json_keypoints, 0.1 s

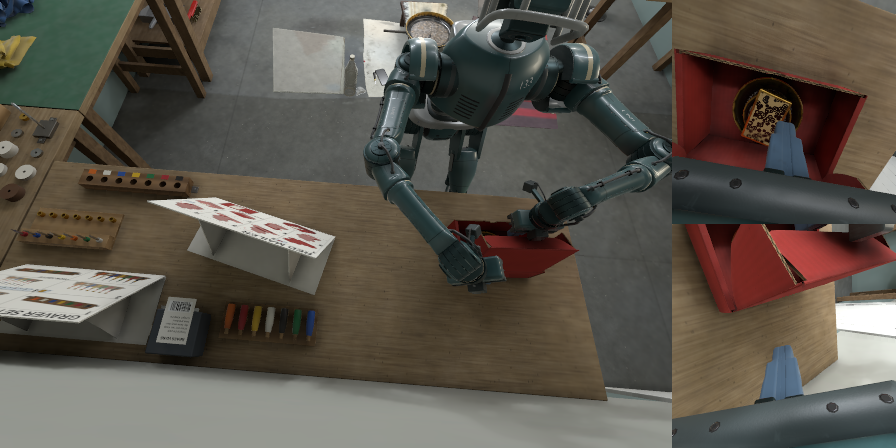R 612 -61 185, 0 62 -78, -1 78 62, 0. L 464 75 119, -4 -1 -100, 0 100 -1, 0. Base. Camera 768 -438 906, -38 1 -93, -2 100 2
{"right": {"points": [611.7, -135.5, 278.5, 611.9, -68.6, 178.4, 611.7, -53.0, 190.9]}, "left": {"points": [468.7, 75.9, 239.0, 464.4, 85.3, 119.0, 464.4, 65.3, 119.1]}, "base": [0.0, 0.0, 0.000]}

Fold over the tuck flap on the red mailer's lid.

{"right": {"points": [611.8, -135.4, 277.6, 611.9, -68.6, 177.4, 611.8, -52.6, 190.1]}, "left": {"points": [474.0, 76.5, 228.0, 468.3, 85.7, 108.1, 468.2, 65.7, 108.2]}, "base": [0.0, -0.1, 0.000]}
